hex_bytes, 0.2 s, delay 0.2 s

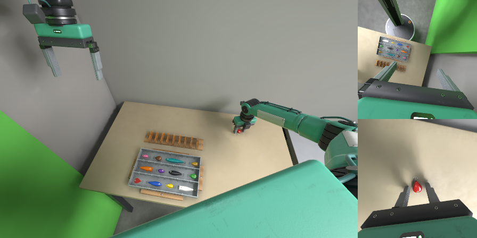R 362 794 560, 0 100 1, 98 0 18, 43. L -282 268 384, -5 96 -28, -100 -3 9, 110. Base. Head -19 50. Camera 1647, 0 77 63, 100 0 0

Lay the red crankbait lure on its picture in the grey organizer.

800800800800800800CBD800800800800800800000800800800800800
